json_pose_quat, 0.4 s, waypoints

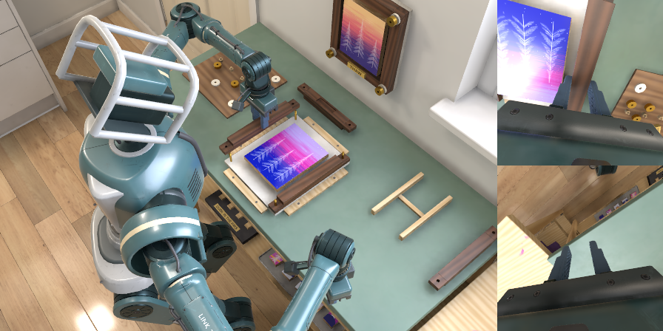R 366 -328 123, -1 1 -100, -2 100 1, 33. L 350 225 98, -1 -1 -100, -40 92 0, 29. Base. Camera 158 -764 1261, 8 58 -81, 97 -24 -7
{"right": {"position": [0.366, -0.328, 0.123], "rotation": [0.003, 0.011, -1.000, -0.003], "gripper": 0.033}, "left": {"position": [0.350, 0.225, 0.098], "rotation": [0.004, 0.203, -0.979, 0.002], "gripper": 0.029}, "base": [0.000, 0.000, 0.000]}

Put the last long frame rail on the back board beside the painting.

{"left": {"position": [0.359, 0.220, 0.086], "gripper": 0.020}}
